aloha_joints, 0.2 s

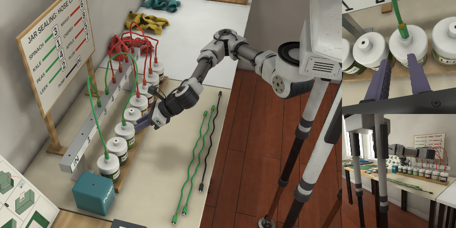R joints 51 82 -98 134 30 -76 85, 734 130 956, 75 15 -64, 12 -99 -8, 26. Torso joints 683. Base. Camera 381 1006 1896, 19 -70 -69, -97 -26 0
[0.894, 1.438, -1.716, 2.336, 0.525, -1.328, 1.483, 0.23, 0.683, 0.000, 0.000, 0.000]

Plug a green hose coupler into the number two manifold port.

[0.896, 1.408, -1.646, 2.319, 0.780, -1.261, 1.441, 0.23, 0.683, 0.000, 0.000, 0.000]
